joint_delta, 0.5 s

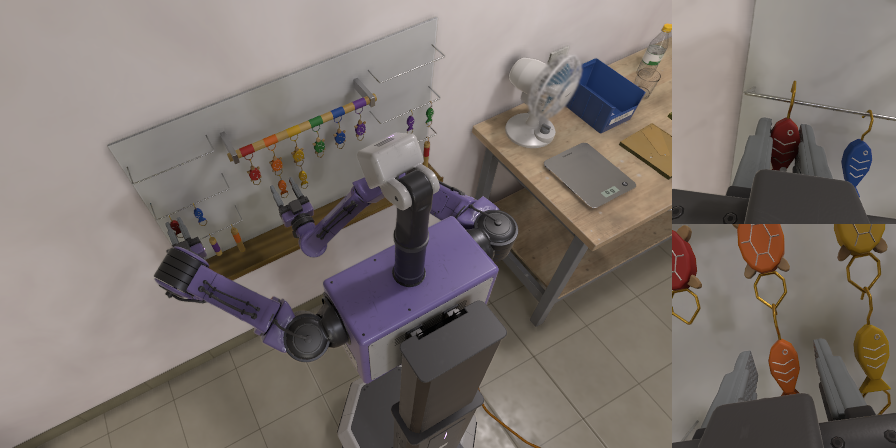R joints 94 -13 45 76 -36 114 -85, 621 82 298, 97 -1 26, -1 -100 0, 52. L joints 124 36 -5 101 -67 99 -32, 631 418 327, 97 -2 26, -2 -100 0, 23. Torso joints 787. Base. Camera -372 308 1445, 55 -21 -81, -47 -88 -9

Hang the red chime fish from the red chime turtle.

R573526453669460645481500 L538508490624457590389495
